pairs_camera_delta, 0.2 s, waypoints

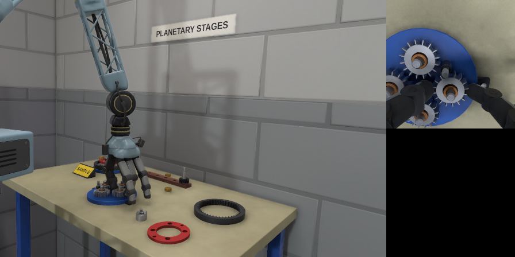R -238 194 931, -4 99 14, 79 12 -61, 42, tips 0 -34 175, 30 95 176, 0 31 178, -30 95 176. Base. Camera 348, 5 -99 -11

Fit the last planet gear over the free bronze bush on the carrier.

position x=+1 y=-1 z=+1 rotation rx=+0.1 ry=+0.0 rz=+0.0 grip=+2 thumb thumb_x=+0 thumb_y=-1 thumb_z=+0 index index_x=+0 index_y=+0 index_z=+0 middle middle_x=+0 middle_y=+1 middle_z=+0 ring ring_x=+0 ring_y=+0 ring_z=+0 | base forward=+0 left=+0 turn_left=+0.0
